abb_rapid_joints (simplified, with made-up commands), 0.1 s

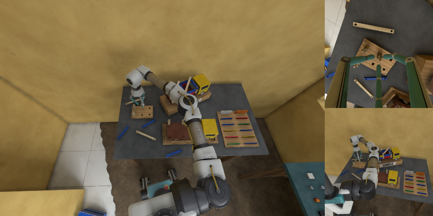R joints 95 11 -91 48 -89 89 -40, 694 -4 892, 0 -1 -100, -23 -97 1, 30, tips 0 -22 200, 19 10 199, -19 11 200. Torso joints 302. Base. Camera 108 -22 1810, 48 -13 -87, -26 -97 0
MoveAbsJ [94.5,10.6,-91.3,47.6,-89.4,89.4,-39.8], v10, fine, tool0;
g_MoveTo 30.2;
Set_thumb [0.0,-21.6,199.7];
Set_index [18.7,10.4,199.4];
Set_middle [-18.7,10.5,199.5];
Set_torso [301.6];
Set_base [0.0,0.0,0.0];

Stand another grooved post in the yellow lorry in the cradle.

MoveAbsJ [92.4,10.6,-91.9,47.3,-90.2,87.2,-40.4], v150, fine, tool0;
g_MoveTo 17.8;
Set_thumb [0.0,-12.6,199.7];
Set_index [11.7,6.4,199.4];
Set_middle [-11.7,6.5,199.5];
Set_base [0.0,0.1,0.0];
